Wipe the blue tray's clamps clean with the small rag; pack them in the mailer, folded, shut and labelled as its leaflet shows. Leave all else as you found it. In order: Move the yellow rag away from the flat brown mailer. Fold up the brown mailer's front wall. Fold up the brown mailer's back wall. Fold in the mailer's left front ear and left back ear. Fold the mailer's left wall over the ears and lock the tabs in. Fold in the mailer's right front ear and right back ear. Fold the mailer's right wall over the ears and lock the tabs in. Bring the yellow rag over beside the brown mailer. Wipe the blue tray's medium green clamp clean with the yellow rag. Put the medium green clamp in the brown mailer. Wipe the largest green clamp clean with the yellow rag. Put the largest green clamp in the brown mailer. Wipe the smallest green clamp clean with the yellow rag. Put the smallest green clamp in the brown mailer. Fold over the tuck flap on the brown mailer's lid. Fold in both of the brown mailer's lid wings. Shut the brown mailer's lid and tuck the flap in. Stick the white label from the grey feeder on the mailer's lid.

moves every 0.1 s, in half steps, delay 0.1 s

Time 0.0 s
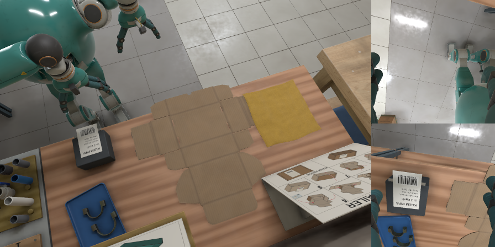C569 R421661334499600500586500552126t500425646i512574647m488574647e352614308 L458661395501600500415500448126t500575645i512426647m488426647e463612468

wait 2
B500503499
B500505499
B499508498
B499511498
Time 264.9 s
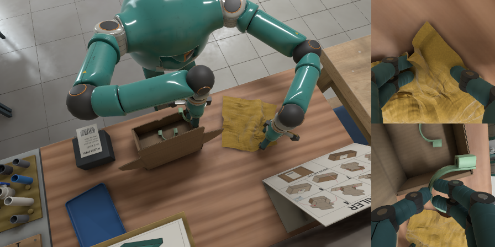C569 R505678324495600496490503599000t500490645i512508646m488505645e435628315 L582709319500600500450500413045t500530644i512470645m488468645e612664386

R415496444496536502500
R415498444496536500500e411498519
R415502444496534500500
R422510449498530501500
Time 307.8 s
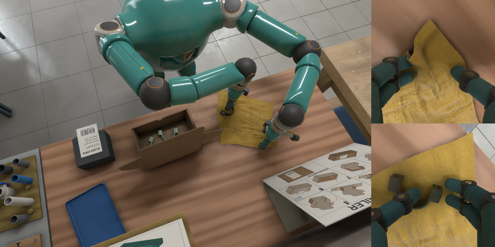C569 R548706357500600500542500591037t500472645i512526647m488526647e481637327 L582709319500600500450500413044t500531644i512471645m488468645e612664386

R502492490500442500500
R501496488501424502500t500492500
R500496487501412502500
R501496484500404500500
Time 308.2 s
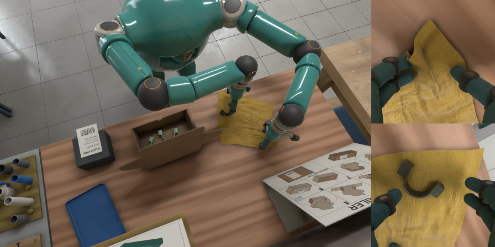C569 R547703355500600500502500600082t500450646i512549647m488549647e480637326 L582709319500600500450500413044t500531644i512471645m488468645e612664386

R501496484500402500500
R502496486500402500500
R502496486498402501500
R500498487498402501500
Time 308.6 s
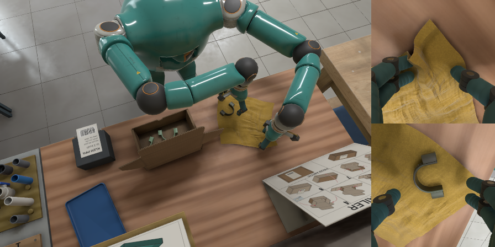C569 R547702353500600500435500576083t500449646i512549647m488550647e478640324 L582709319500600500450500413044t500531644i512471645m488468645e612664386

R500498491500402500500e496506495
R502500495500402500500e502504499
R503500496500400500500
R503500496500400500500
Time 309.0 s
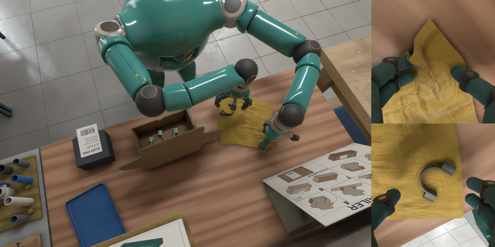C569 R547701351501600500401501512083t500449646i512549647m488550647e478642323 L582709319500600500450500413044t500531644i512471645m488468645e612664386

R501500497498402501500
R502500499499404503500
R504500498501412502500
R503500496500424500500
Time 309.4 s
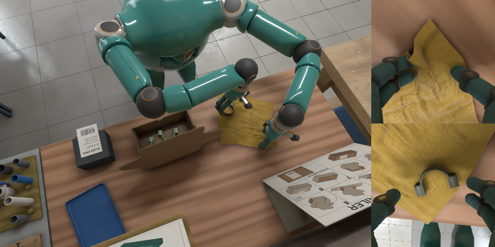C569 R547700351500600500419500442083t500449646i512549647m488550647e478644323 L582709319500600500450500413044t500531644i512471645m488468645e612664386

R501502497500444500500
R501502497500462500500
R504502498500480500500
hold
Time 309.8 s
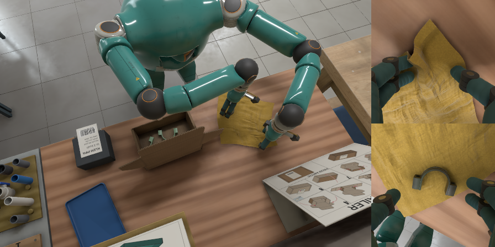C569 R547700351500600500452501412083t500449646i512549647m488550647e478645323 L582709319500600500450500413044t500531644i512471645m488468645e612664386

hold
hold
R501510497500512500500
R499520498501524502500
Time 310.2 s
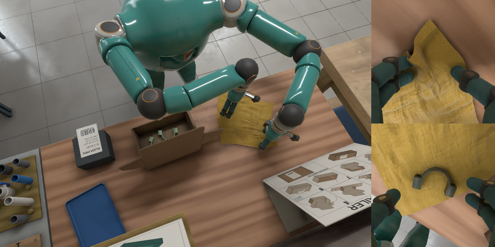C569 R547700351501600500453500412083t500449646i512549647m488550647e478645323 L582709319500600500450500413044t500531644i512471645m488468645e612664386

R499530498501524502500
R500532500500520500500
R502532499
R503528496
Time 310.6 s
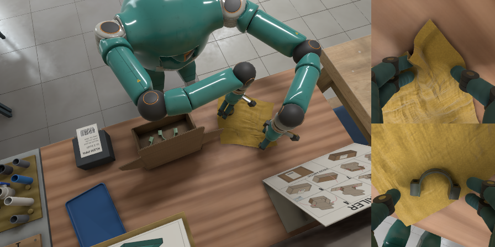C569 R546706351500600500439500420083t500449646i512549647m488550647e478648323 L582709319500600500450500413044t500531644i512471645m488468645e612664386

R501518497501500502500
R501508497
hold
hold
Rt500506500i500496500m500497500
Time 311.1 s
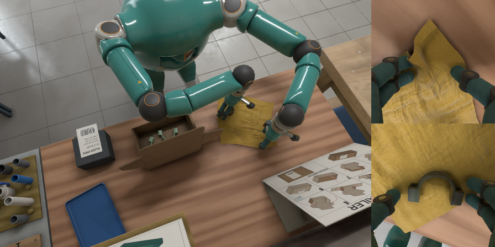C569 R546709351500600500439500421083t500449646i512549647m488550647e478650322 L582709319500600500450500413044t500531644i512471645m488468645e612664386

Rt500514500i500488500m500489500
Rt500512500m500489500
Ri500488500m500489500
Rt500503500i500498500m500496500
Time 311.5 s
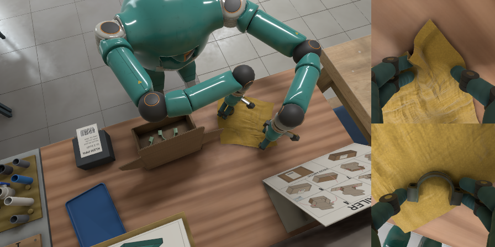C569 R546709351500600500439500421066t500459646i512539647m488544647e478650322 L582709319500600500450500413044t500531644i512471645m488468645e612664386

Rt500516497i500491498m500488498
Rt500528493i500484496m500479496
Rt500530492i500481496m500474496
Rt500531491i500480496m500467494
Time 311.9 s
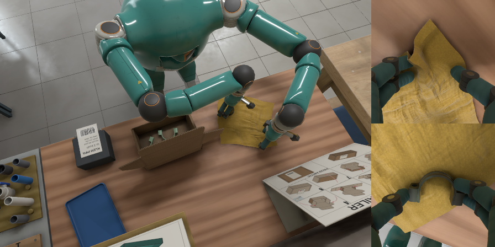C569 R546709351500600500439500421059t500462645i512532646m488545647e478650322 L582709319500600500450500413044t500531644i512471645m488468645e612664386

hold
hold
R504490498500510500500t500531491
R506480499500524500500
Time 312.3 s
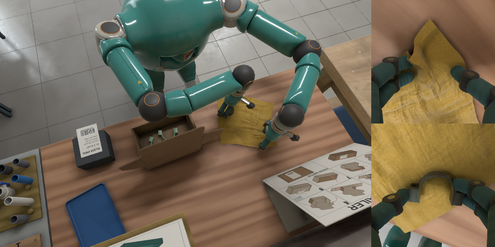C569 R546709351500600500439500421058t500462645i512531646m488544647e478650322 L582709319500600500450500413044t500531644i512471645m488468645e612664386

R521480503500552500500
R538486506500582500500
R543494492500598500500e527484523
R538500473502604499500
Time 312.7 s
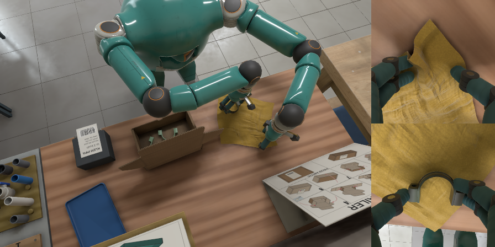C569 R552705352500600500409500458058t500462645i512531646m488544647e482647325 L582709319500600500450500413044t500531644i512471645m488468645e612664386

R535502463501606497500
R534504461499604498500
R533512466500598500500
R528522471500588500500
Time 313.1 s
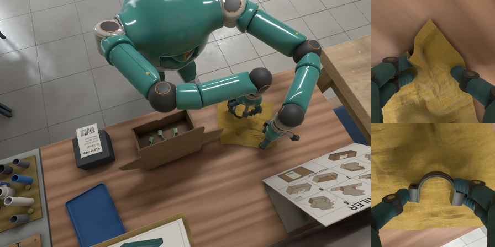C569 R559705345500600500406500534058t500462645i512531646m488544647e486646329 L582709319500600500450500413044t500531644i512471645m488468645e612664386

R516526483499554498500
R504526494499520498500
R483518515
R467508534
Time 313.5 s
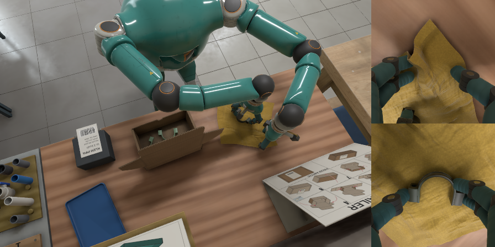C569 R561710343501600499423501564058t500462645i512531646m488544647e488648330 L582709319500600500450500413044t500531644i512471645m488468645e612664386

R458508545
R455508549t500533490i500481495m500470494
R452508552
R455508549
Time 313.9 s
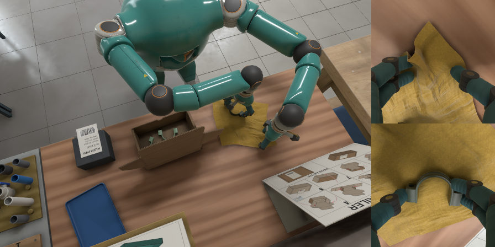C569 R553709352502600498423502564058t500459645i512528646m488541647e483646326 L582709319500600500450500413044t500531644i512471645m488468645e612664386

R471508532
hold
R494508505
hold
hold
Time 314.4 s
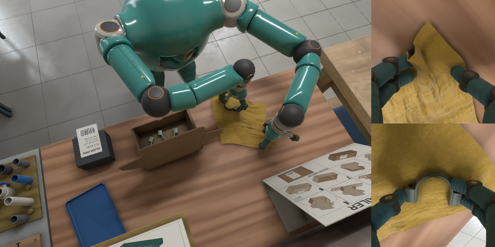C569 R548709357502600499423502564058t500459645i512528645m488540646e481646325 L582709319500600500450500413044t500531644i512471645m488468645e612664386

hold
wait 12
R504490500
R514476493
R536476465
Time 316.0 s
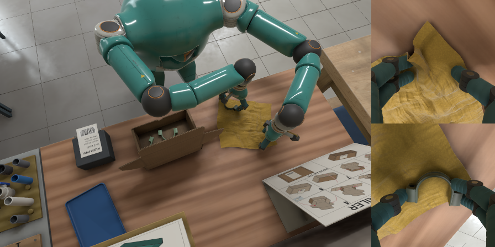C569 R549708357501600499423501564058t500460645i512529646m488542646e481645325 L582709319500600500450500413044t500531644i512471645m488468645e612664386

R552486437
R560504426
R557520430
R536530456
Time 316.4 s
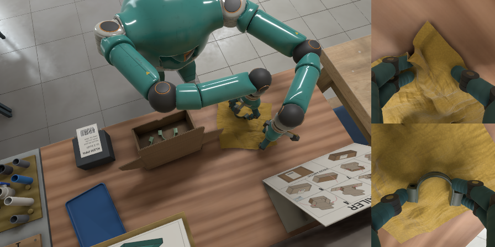C569 R560706344500600500423500564058t500460645i512529646m488542646e486645329 L582709319500600500450500413044t500531644i512471645m488468645e611664386

R511532486
R486522516
R467512538
R459512549
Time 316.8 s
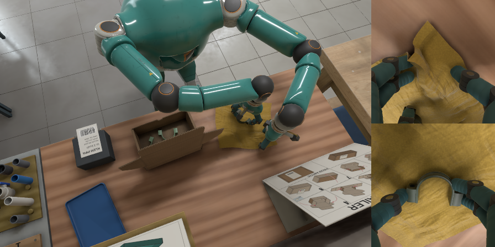C569 R560710343501600499423501563058t500460645i512529645m488542646e488648330 L582709319500600500450500413044t500531644i512471645m488468645e612664386

R457512552
R454512556
R453510559e487490491
R467492538504498505500
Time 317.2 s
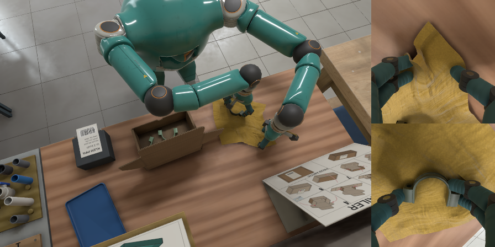C569 R553710353502600498423503564058t500456645i512525645m488538646e483647326 L580709320499600501450500413045t500530644i512470645m488466645e612664386

R489478510506498504500
R525472465506498499500
R550484438508498498500
R560504426507500496500
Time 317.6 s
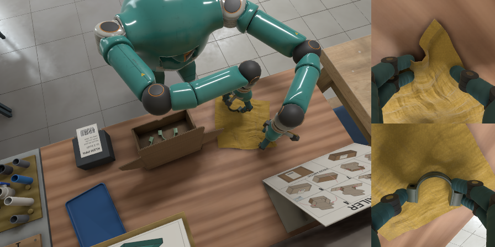C569 R553705352502600502422501563058t500460645i512529646m488542646e482644326 L581709319500600500450500413044t500530644i512469645m488468645e611664386

R556522428506500495500
R535530454
R511532486
R486520518
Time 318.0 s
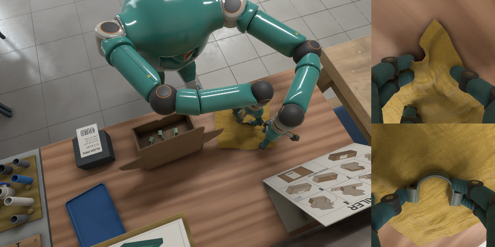C569 R562709340504600506422500563058t500460645i512529646m488542646e486649328 L582709319500600500450500413044t500530644i512469645m488468645e612664386

R467512538
R458512547
R457512552
R454512556
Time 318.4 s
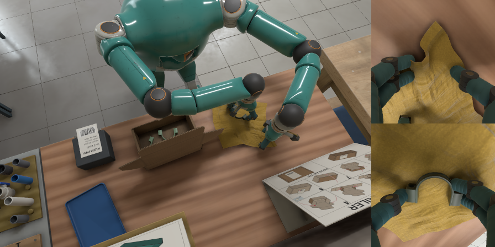C569 R557710348506600504423502563058t500459645i512528645m488540646e482648325 L581709319500600500450500413044t500530644i512470645m488469645e612664386

R453514559
R464514540
R482512518
hold
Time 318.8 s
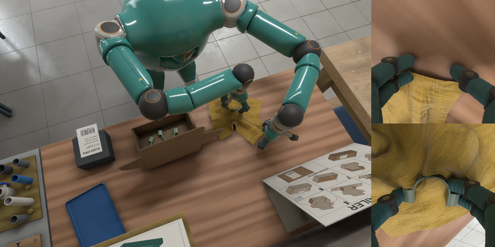C569 R550710355507600504423503563058t500456645i512525644m488537646e479647323 L581709319500600501450500413044t500530644i512469645m488468645e611664386

hold
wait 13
R487492515
R488474512501500506500
R516474479497500508500
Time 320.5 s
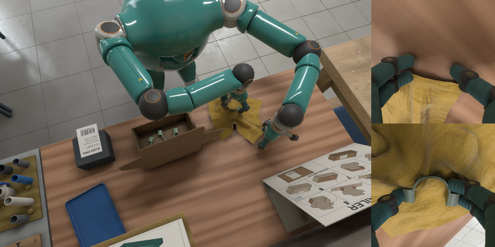C569 R550709356506600504423502564058t500456645i512525645m488538646e479647323 L581709319499600501450500413045t500530644i512469645m488467645e611664386

R548486443497498508500
R564504422496500506500
R564518417495500504500t500534491i500482495m500470494
R541526447496500502500
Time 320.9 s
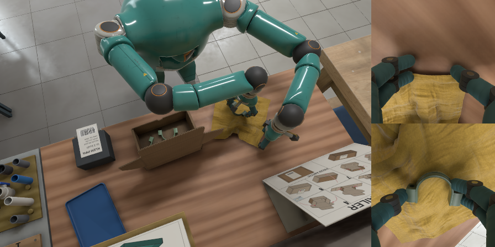C569 R558705346501600502423500563058t500460645i512529645m488542646e485646328 L581709319500600500450500413045t500531644i512470645m488468645e611664386

R511524486
R474516533
R447508568
R433506586
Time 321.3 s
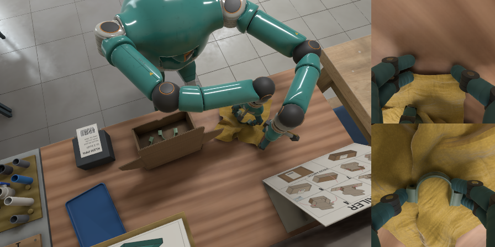C569 R560709343500600500423500563058t500460645i512529645m488541646e487648329 L581709319500600500450500413045t500531644i512470645m488468645e612664386

R436502583
R463490547501500502500
R497478504
R533476457
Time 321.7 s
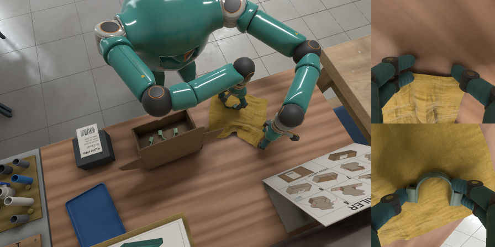C569 R548708359501600499422501563058t500460645i512529645m488542646e481645325 L581709319500600500450500413045t500531644i512470645m488469645e612664386

R558486427
R568504416i500480494
R565518419
R541526447
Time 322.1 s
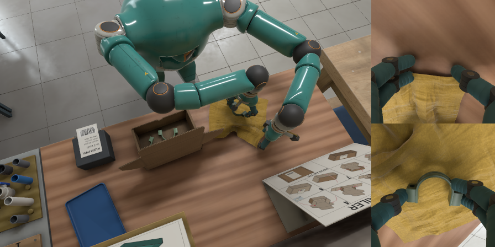C569 R558705346500600500423500563058t500460645i512529645m488541646e486645328 L581709319500600500450500413045t500531644i512470645m488469645e612664386

R511524486
R474516533
R447508568
R434504583e465484475
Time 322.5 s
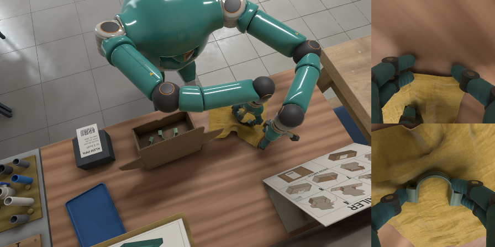C569 R560710343500600500422500563058t500460645i512529645m488541646e487648329 L581709319500600500450500413045t500531644i512470645m488469645e612664386

R437504582e474480484
R460506551e488488493
R487504515e496502497
hold
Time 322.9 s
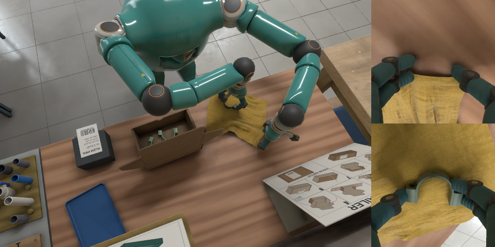C569 R548709359501600499423501563058t500460645i512529645m488541646e481645325 L581709319500600500450500413045t500531644i512470645m488469645e612664386

hold
hold
hold
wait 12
R510490497
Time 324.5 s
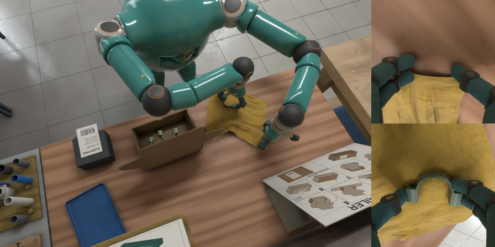C569 R547709359500600500423500563058t500460645i512529645m488541646e481645325 L581709319500600500450500413045t500531644i512470645m488469645e612664386

R520476490
R540474458
R555486426
R564506411
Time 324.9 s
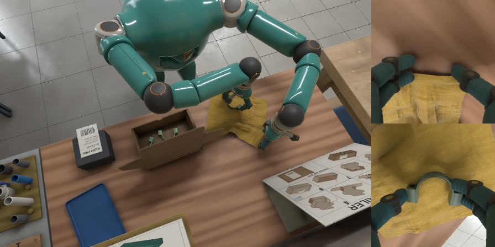C569 R553705354500600500423500563058t500460645i512529645m488541646e483644327 L582709319500600500450500413045t500531644i512470645m488469645e612664386

R560520413
R537526444
R511526486
R477518536
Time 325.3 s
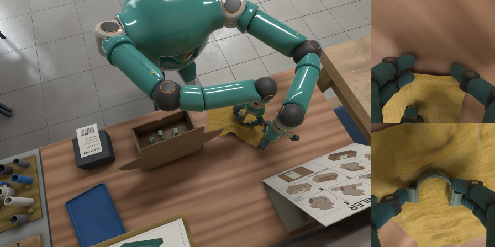C569 R562709340500600501423500563058t500460645i512529645m488541646e489647331 L582709319500600500450500413045t500531644i512470645m488469645e612664386

R451508573
R436506589
R439504585
R465490551t500535491i500484496m500472495
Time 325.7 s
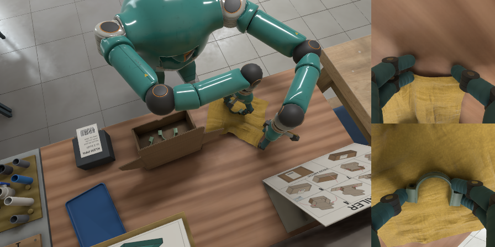C569 R552709355501600499422501563058t500460645i512529645m488541646e484646327 L581709319500600500450500413045t500531644i512470645m488469645e612664386

R495476507
R529476459
R553486425
R564504411
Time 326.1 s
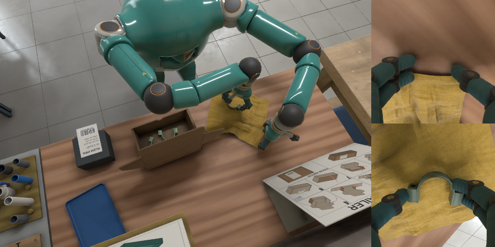C569 R553705353500600500423500563058t500461645i512530646m488543647e483644327 L582709319500600500450500413045t500531644i512470645m488469645e612664386

R560520413
R538528446
R511526486
R477516536
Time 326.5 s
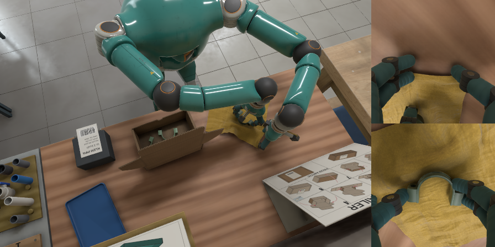C569 R563709340500600501423500563058t500461645i512530646m488543647e489648331 L582709319500600500450500413045t500531644i512470645m488469645e612664386

R449508574
R436506591
R438506588
R459508558
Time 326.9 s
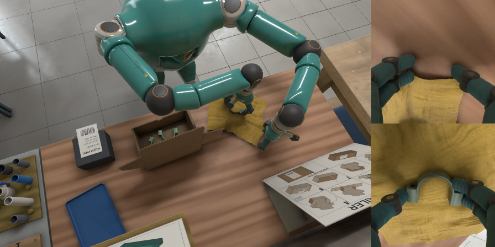C569 R552709355501600499423501563058t500461645i512530646m488542647e484647327 L581709319500600500450500413045t500531644i512470645m488468645e612664386

R483508524
hold
hold
hold
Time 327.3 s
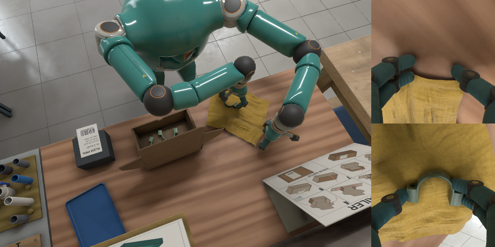C569 R549709360501600500423501563058t500460645i512529646m488542647e482646326 L582709319500600500450500413045t500531644i512470645m488468645e612664386

hold
hold
hold
hold
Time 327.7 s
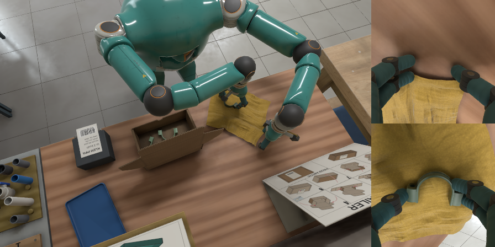C569 R549709360501600500423501563058t500460645i512529646m488542647e482646326 L582709319500600500450500413045t500531644i512470645m488468645e612664386

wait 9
R503490496502500499500
R509476487504500498500
R531476454506500495500
R552486424508500494500
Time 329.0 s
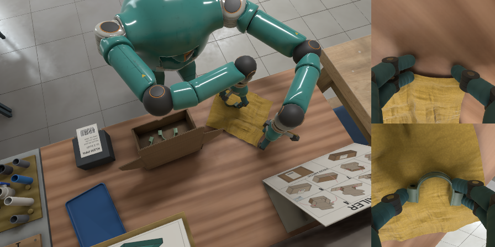C569 R549707359501600501423500563058t500461645i512530646m488542647e482645326 L582709319500600500450500413045t500531644i512470645m488469645e612664386

R561506410508500494500
R558520414508500494500
R538524446
R511522486501500497500
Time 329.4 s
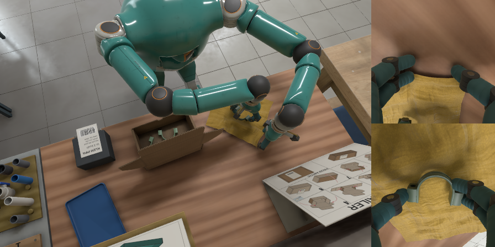C569 R561707342506600507423500563058t500461645i512530646m488542647e484649327 L582709319500600500450500413045t500531644i512470645m488469645e612664386

R477514536
R449506574e466486476
R436506591
R439504585
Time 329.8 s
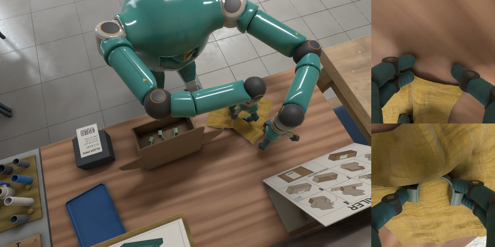C569 R557709348507599507423501563058t500461645i512530646m488542647e481649324 L582709319500600500450500413045t500531644i512470645m488469645e612664386

R466490548497500504500
R497478508494502505500
R533478462489502505500
R554488427486500507500
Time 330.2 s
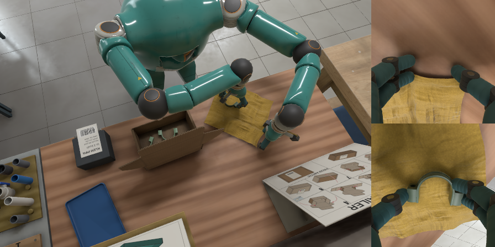C569 R549707359506600504423502564058t500461645i512530646m488543647e479645324 L582709319500600500450500413045t500531644i512470645m488469645e612664386

R564504411483500506500
R561518415482500504500
R538524446488500503500
R511520486
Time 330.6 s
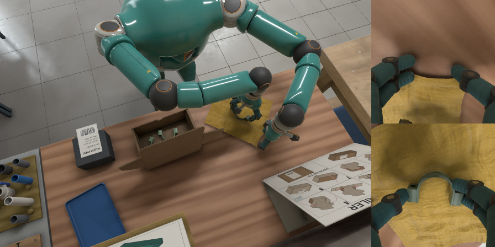C569 R561707342501600492423506563058t500461645i512530646m488543647e488645330 L582709319500600500450500413045t500531644i512470645m488469645e612664386

R477514536
R451506573
R436506591500500500500
R436504589
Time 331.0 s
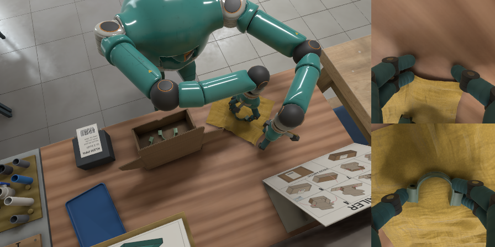C569 R557709347501599490423507563058t500460645i512530646m488542647e487644329 L582709319500600500450500413045t500531644i512470645m488468645e612664386

R464494553502500504500
R497482508505500506500
R531480458509500509500
R553488425511500513500
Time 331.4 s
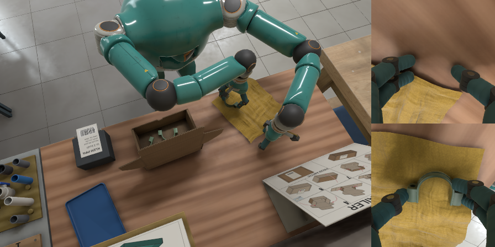C569 R549707359500600491423506563058t500461645i512530646m488542647e485642328 L582709319500600500450500413045t500532644i512470645m488468645e612664386

R560504417510500511500
R559516420507500510500
R540520440505500506500
R518520473
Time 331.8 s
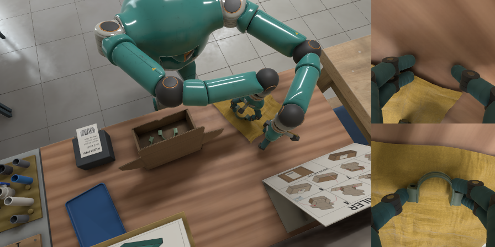C569 R561706343491600498423494563058t500461645i512530646m488542647e492646334 L582709319500600500450500413045t500531644i512470645m488468645e612664386

R487516515
R460510560
R441506584
R436506591
